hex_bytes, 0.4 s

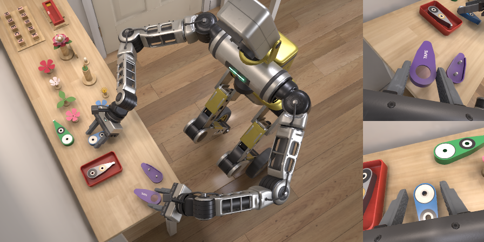R -315 1248 558, -64 65 -42, -55 0 84, 56. L -75 1201 321, -73 62 30, 38 0 93, 44. Base. Camera 1272, 1 89 45, 100 -1 0

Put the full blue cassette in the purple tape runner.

7FD7FF80480A7FD80BB86800800800800800800B0A800800800
